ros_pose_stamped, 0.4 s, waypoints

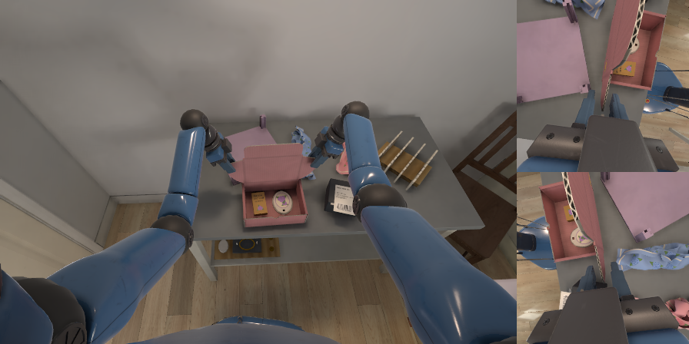R 677 -129 184, -7 37 -93, 98 18 0, 30. L 623 161 184, 7 -37 -93, -98 -18 0, 30. Base. Camera 103 8 891, 58 6 -81, 11 -99 0
right_pose: {position: {x: 0.6769, y: -0.1294, z: 0.1837}, orientation: {x: -0.627, y: -0.756, z: -0.121, w: 0.146}}
right_gripper: {position: 0.0303}
left_pose: {position: {x: 0.6228, y: 0.1613, z: 0.1839}, orientation: {x: 0.755, y: -0.627, z: 0.146, w: 0.123}}
left_gripper: {position: 0.0295}
base: {forward: 0.0000, left: 0.0000, turn_left: 0.000}

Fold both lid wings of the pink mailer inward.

right_pose: {position: {x: 0.6769, y: -0.1292, z: 0.1840}, orientation: {x: -0.627, y: -0.756, z: -0.122, w: 0.146}}
right_gripper: {position: 0.0003}
left_pose: {position: {x: 0.6230, y: 0.1613, z: 0.1836}, orientation: {x: 0.755, y: -0.627, z: 0.147, w: 0.123}}
left_gripper: {position: 0.0000}
